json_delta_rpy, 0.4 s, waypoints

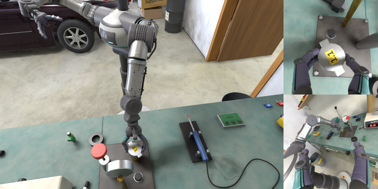R 321 -87 368, 2 96 -29, 89 -14 -42, 83, tips 0 -50 96, 8 49 97, -8 49 97. L 430 426 85, 39 36 -85, 69 -72 0, 46, tips 0 31 96, 8 -26 97, -8 -26 96. Camera 589 603 625, -52 -44 -73, -61 79 -4

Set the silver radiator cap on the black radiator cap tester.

{"right": {"position": {"x": 0.2, "y": 0.2, "z": -0.1}}, "left": {"position": {"x": 0.2, "y": 0.4, "z": -1.8}, "rotation": {"roll": 0.0, "pitch": 0.0, "yaw": -28.0}, "grip": 0.37, "thumb": {"thumb_x": 0.0, "thumb_y": -17.7, "thumb_z": -2.8}, "index": {"index_x": 0.0, "index_y": 13.5, "index_z": -2.6}, "middle": {"middle_x": 0.0, "middle_y": 15.6, "middle_z": -2.8}}}
